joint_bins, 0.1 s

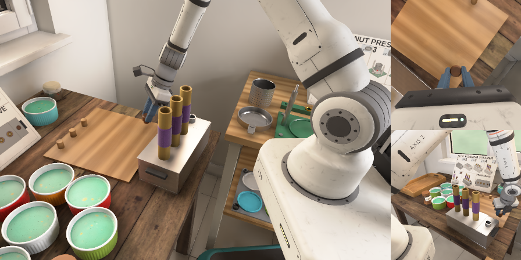R joints 53 48 107 51 26 -117, 445 -389 19, 36 10 -93, 29 -96 1, 26. Torso joints 534. Base. Camera 418 365 561, -15 -77 -62, -99 12 9

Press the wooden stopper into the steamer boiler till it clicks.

129 118 132 120 132 137 0 128 128 128 128
